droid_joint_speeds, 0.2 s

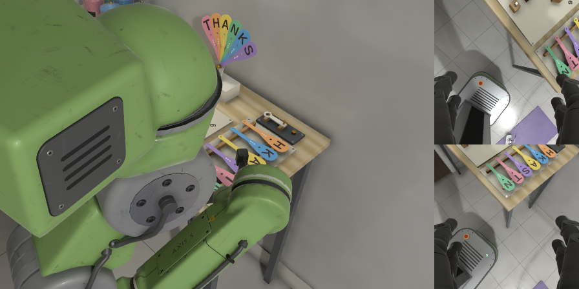R joints 29 -36 26 142 157 146 161, 331 -185 1001, 46 36 -81, 65 -76 2, 126, tips 18 -74 147, 18 74 147, -18 74 147, -18 -74 147. L joints -6 -52 61 120 119 149 -107, 337 168 1000, 28 -3 -96, 59 -78 19, 126, tips 18 74 147, 18 -74 147, -18 -74 147, -18 74 147. Torso joints 752. Base. Camera -168 -420 1671, 64 36 -68, 57 -82 9

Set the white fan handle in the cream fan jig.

[-0.08, 0.01, -0.02, 0.02, -0.01, -0.04, 0.08, 0.00, 0.000, 0.000, 0.000, 0.000, 0.000, 0.000, 0.000, 0.000, 0.000, 0.000, 0.000, 0.000, 0.07, 0.01, -0.01, -0.01, 0.04, -0.01, -0.04, 0.00, 0.000, 0.000, 0.000, 0.000, 0.000, 0.000, 0.000, 0.000, 0.000, 0.000, 0.000, 0.000, 0.000, 0.067, 0.100, -0.05]
